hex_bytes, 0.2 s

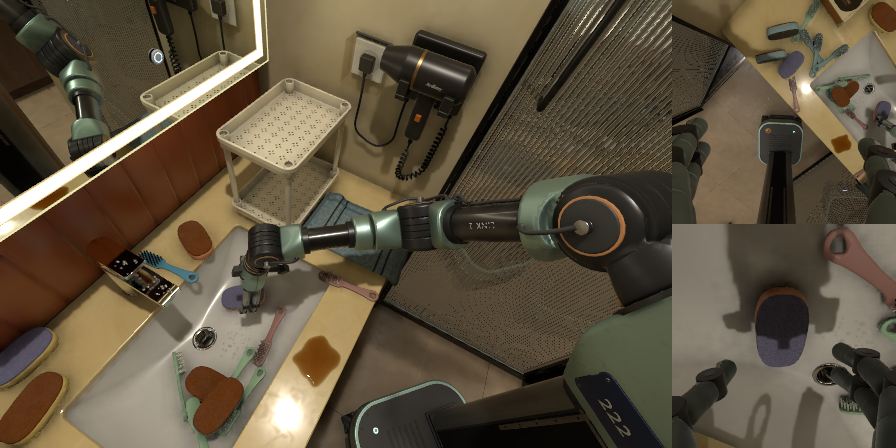R -141 777 341, -29 96 2, 27 10 -96, 84, tips 0 -51 146, 12 50 147, -12 50 147. L -119 250 -183, 0 100 0, -30 0 96, 126, tips 0 75 145, 12 -74 147, -12 -74 147. Camera 1561, 10 80 59, 99 -12 0

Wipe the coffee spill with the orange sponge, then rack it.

7FD80580380080080054F800800800800800800800800800800800800800800800000800800800800800800800800800
